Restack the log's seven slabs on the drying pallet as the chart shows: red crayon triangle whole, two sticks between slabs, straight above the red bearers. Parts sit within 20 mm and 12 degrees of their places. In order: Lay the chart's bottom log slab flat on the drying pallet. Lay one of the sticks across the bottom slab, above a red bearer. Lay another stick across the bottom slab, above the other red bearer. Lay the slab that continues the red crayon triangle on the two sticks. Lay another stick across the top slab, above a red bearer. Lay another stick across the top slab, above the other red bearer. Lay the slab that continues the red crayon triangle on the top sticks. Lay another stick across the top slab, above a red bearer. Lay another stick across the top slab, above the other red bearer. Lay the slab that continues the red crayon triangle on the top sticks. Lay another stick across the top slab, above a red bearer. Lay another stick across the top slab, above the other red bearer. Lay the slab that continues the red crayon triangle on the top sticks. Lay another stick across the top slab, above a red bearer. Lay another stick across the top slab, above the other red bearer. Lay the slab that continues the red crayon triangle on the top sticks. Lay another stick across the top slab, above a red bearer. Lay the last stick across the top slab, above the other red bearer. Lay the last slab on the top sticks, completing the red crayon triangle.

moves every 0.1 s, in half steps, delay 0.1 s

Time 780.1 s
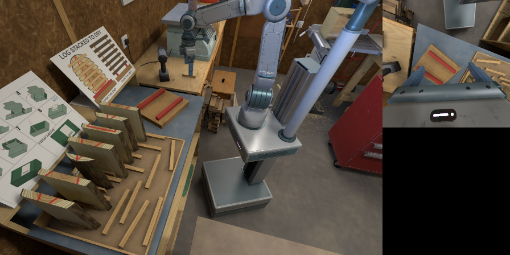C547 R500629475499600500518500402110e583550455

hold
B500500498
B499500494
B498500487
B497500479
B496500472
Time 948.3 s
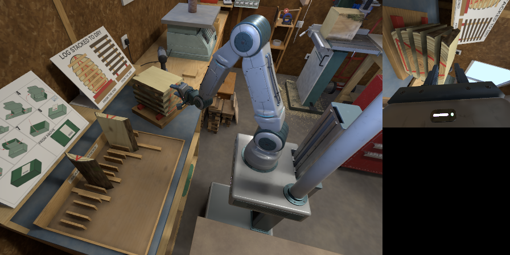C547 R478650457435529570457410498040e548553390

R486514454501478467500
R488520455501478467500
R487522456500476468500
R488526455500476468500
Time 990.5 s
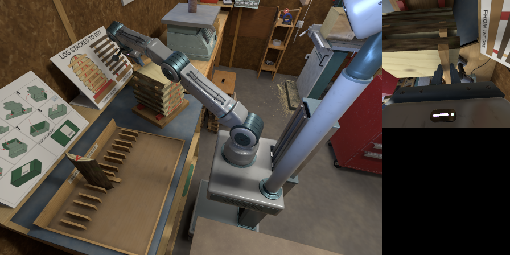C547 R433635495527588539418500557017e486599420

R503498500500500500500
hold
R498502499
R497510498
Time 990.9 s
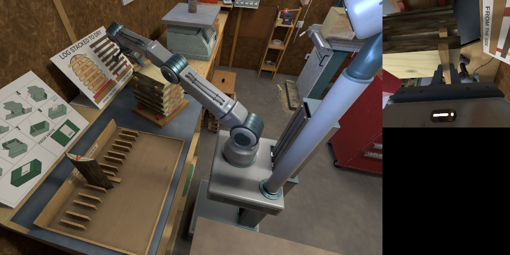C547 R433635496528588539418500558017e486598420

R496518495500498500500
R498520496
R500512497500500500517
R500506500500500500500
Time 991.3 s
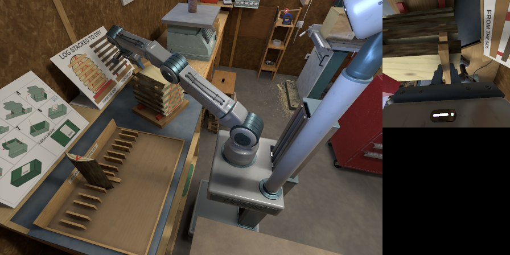C547 R433638495528588539418500557017e486597419

hold
hold
R501498498
R501476498
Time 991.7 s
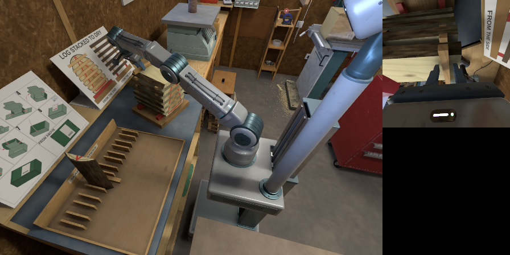C547 R433639495528588539418500557034e486597419

R500450497500498500506
R495446479499486502500
R491458457496472502500
R489474432494464501500
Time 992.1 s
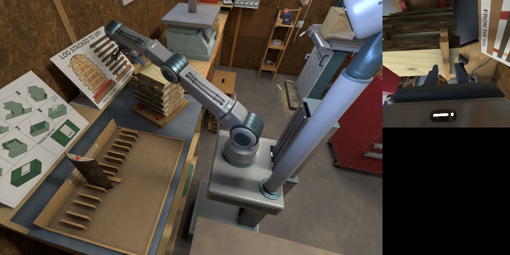C547 R432630492524588540414500551040e489590415

R488496423496460499500
R487514418494460498500
R489524414493460500500
R490532413494462501500
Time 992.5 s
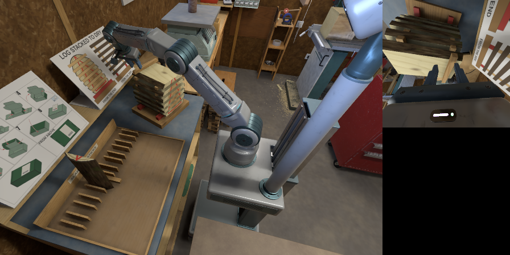C547 R429630476513590542403502525040e496573401

R492538411494462501500
R492542407494460498500
R493546405496460499500
R494550403496462499500
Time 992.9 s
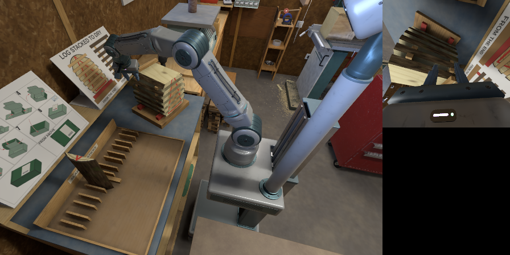C547 R427639456501591541400503495040e504564392

R496552402496462499500
R497554400497460500500
R496554397497460500500
R498554398497462500500
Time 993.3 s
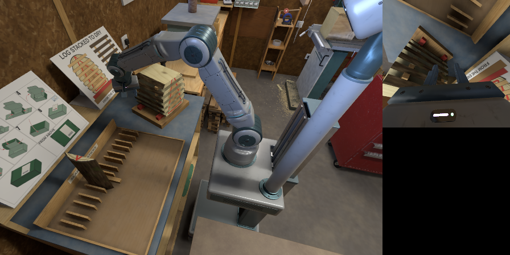C547 R426650435489592538406503467040e509560385

R497556400499464502500e511492481
R498554398500464503500
R499554397500464503500
R501556398500464503500
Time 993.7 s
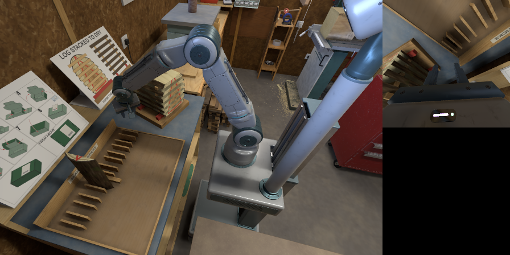C547 R426662413478592533418501442040e510559380

R501558401500464503500
R501556401500466503500
R501556398500466503500
R501556398502466504500
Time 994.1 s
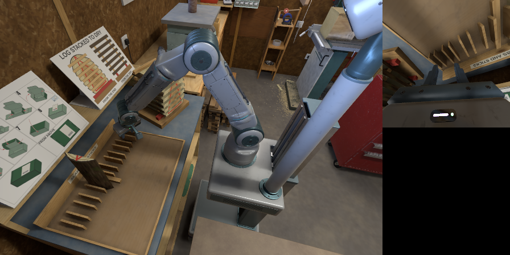C547 R426674392469591527436501423040e507560371

R501558398502466504500
R500556400501466506500
R497556400501466506500
R491552408501468506500
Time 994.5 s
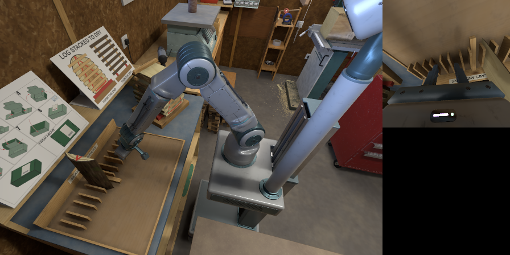C547 R425686370460590519457500410040e503566357

R490548420502472504500
R490536442500480503500
R491524460500486503500
R494510481499492502500
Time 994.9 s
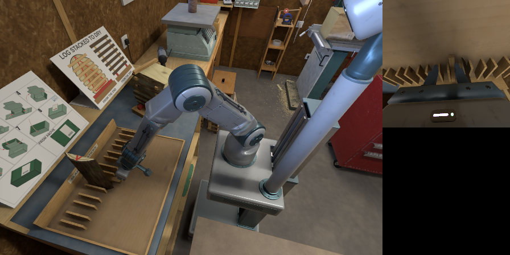C547 R423695354455588512474500403040e500572344

R499504492
hold
hold
R493510503
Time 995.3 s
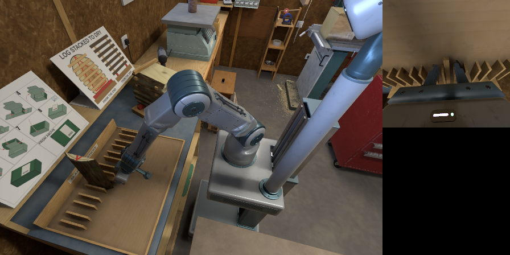C547 R423697352454588511477500403040e500572344

R487522505
R484528506502502501500
R486526502
R490524500
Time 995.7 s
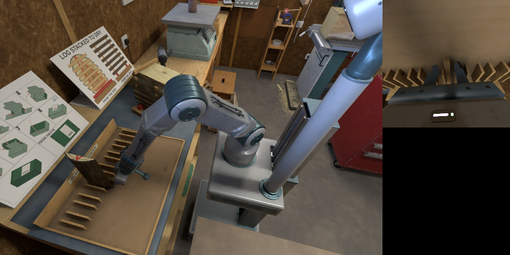C547 R420701353454588512476500403040e496577341

R488522504
R489518505
R492514501
R494510501
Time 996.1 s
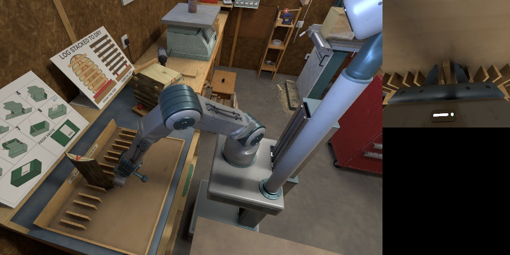C547 R418705354454588512476500403040e494581340

R497508500
hold
R500500500
hold
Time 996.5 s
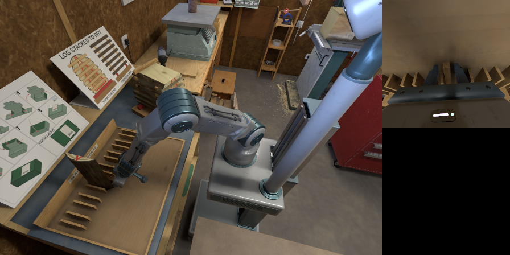C547 R417707354454588512476500403040e493582339

R500500500500500500460
R500502500
hold
hold
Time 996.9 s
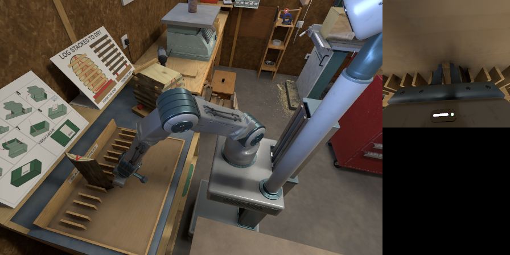C547 R417707354453588512476500403017e493582339

hold
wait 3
R500472500
R500444500
R503422502498500499500
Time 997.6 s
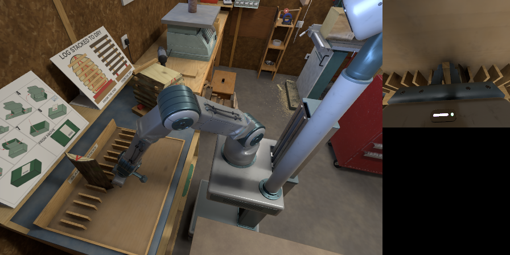C547 R417701354454588512476501403017e495578343

R513416506497502498500e531436581
R531416519495510497500e544432587
R548418536493516493500e554436587
R548418553491524491500e559442580
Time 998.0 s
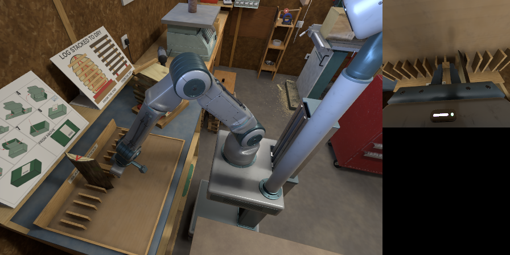C547 R423684358457589512470498405017e504564361

R538420564491530491500e558452570
R529424574496532492500
R523424579497534493500
R519426581498538496500
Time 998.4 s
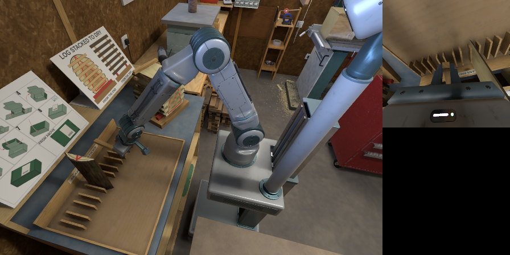C547 R430667373465592517449496414017e516555373

R516428585500538497500
R516432585502538497500
R516436582504538498500
R515440579504538501500
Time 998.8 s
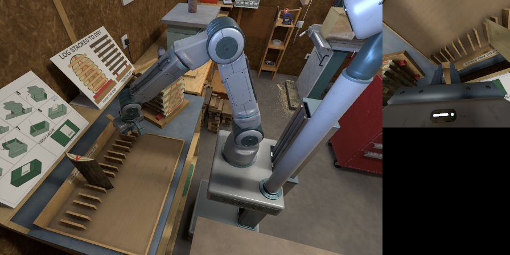C547 R434652391473593526427498432017e524551376

R515442576506538502500
R517444578507540500500
R516448575507538500500
R517452573507538500500
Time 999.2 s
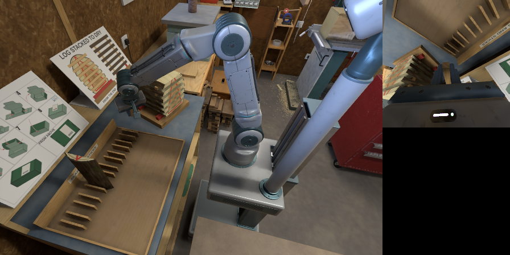C547 R437640407481591537411499455017e528550377

R520456575507538500500
R522464574507538500500
R523470572506538502500
R524474573506538502500
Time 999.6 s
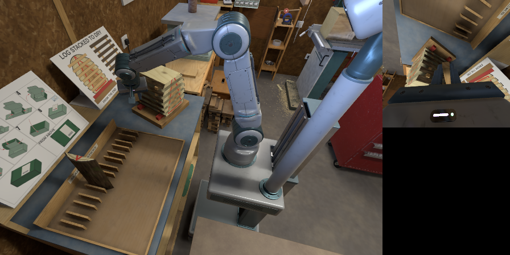C547 R442632423492589544402500482017e528550379

R526480574506538502500
R527486573504538501500
R528492571503538500500
R528496571503538500500
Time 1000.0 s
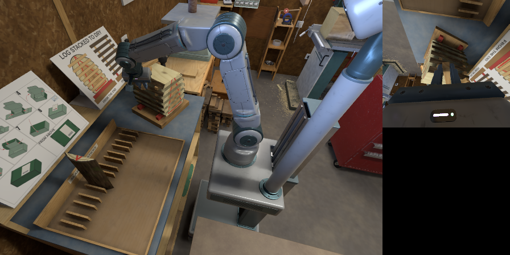C547 R448629438505588547401500511017e524551382

R529500569503538500500
R529504569503538500500
R527510566500538500500
R526518560500536500500
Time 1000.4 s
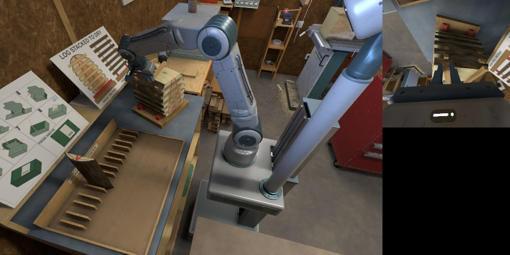C547 R454630453518588545408500538017e518554386

R522522552500534500500
R516522536500526500500
R511518522500518500500
R506512512501510498500
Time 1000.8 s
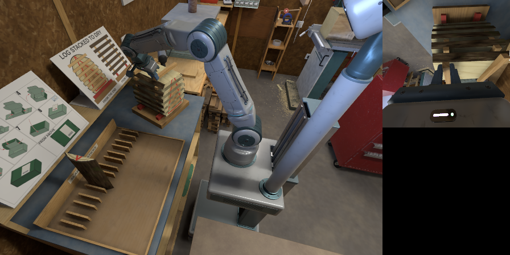C547 R458634461527588540417500556017e513558390

hold
R498500499500500500500
hold
R501500498
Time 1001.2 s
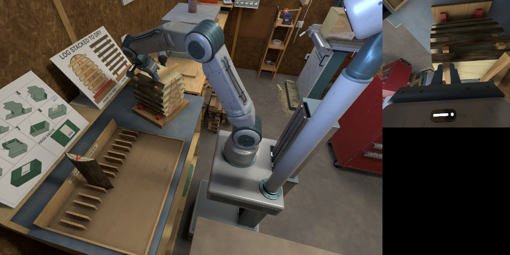C547 R458635462528588539418500557017e512559391

R498512496
R496522492
R496522492
R498514496500500500517
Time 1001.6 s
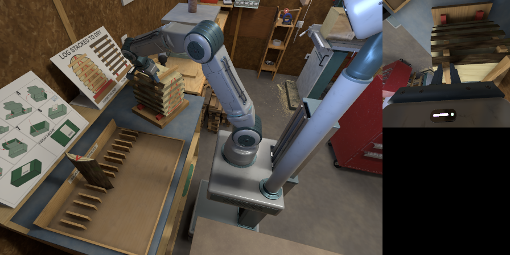C547 R458638460528588540418500557017e511559390

R500506500
hold
hold
R500496500
R500474500e511494505
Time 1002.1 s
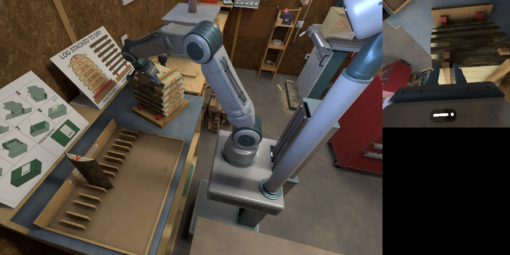C547 R458639460528588539418500557034e510559390

R498452499498498499516
R490448483494486498500
R475460463490474498500
R465474446487468498500
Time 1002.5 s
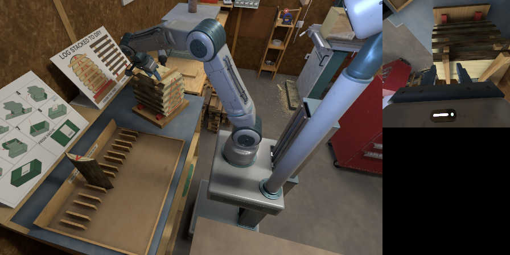C547 R456630458526589539414502551050e514557390

R459486440487466498500
R457494436486466495500
R456500430486466495500
R457502429485464497500
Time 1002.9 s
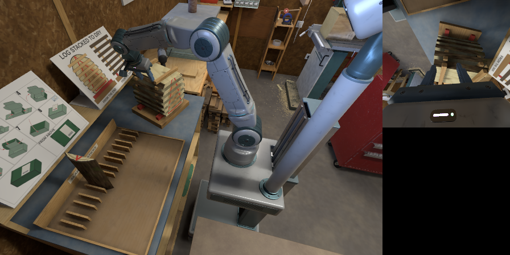C547 R447627445519592535404509528050e514557387

R457502429485464497500
R456504427485466497500
R454508426485466497500
R456508427487464498500
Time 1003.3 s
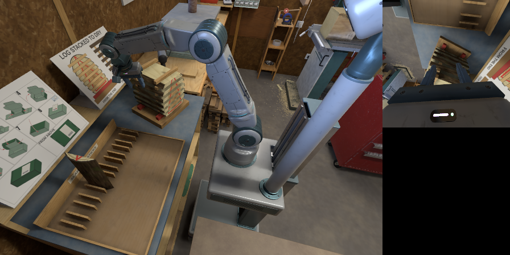C547 R438628429513595530401513501050e513557385

R457508426487464498500
R458508424487466498500
R456510423487466498500
R456510423487464498500
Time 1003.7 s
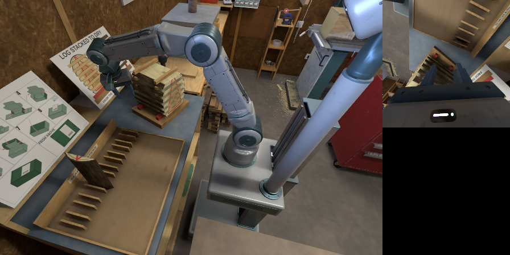C547 R428630413507597523404513474050e509559383

R457508421487464498500
R459510420487464498500
R457512421488464499500
R459514420488464499500
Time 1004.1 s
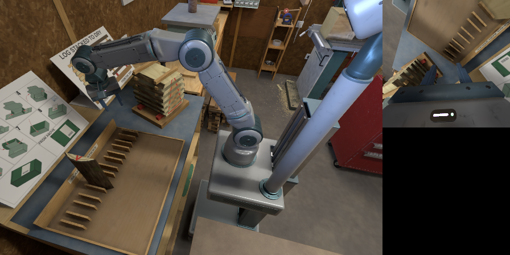C547 R419632396504599515415511449050e503563381

R460512418488464499500
R460512418490464498500
R460514418491464499500
R459516415491462499500
